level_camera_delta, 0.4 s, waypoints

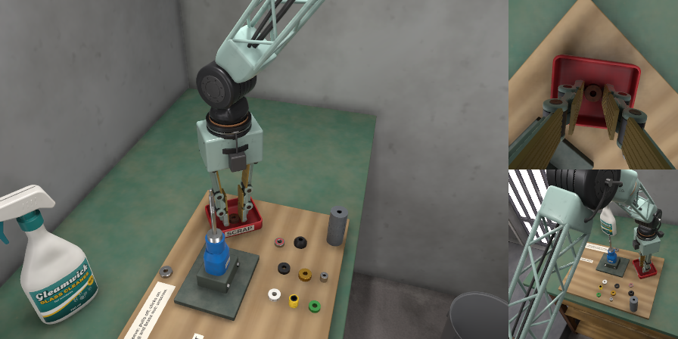R -52 676 695, 0 100 0, 95 0 33, 30. Camera 727, 0 62 78, 100 0 0

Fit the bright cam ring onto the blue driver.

R444380437500486500520
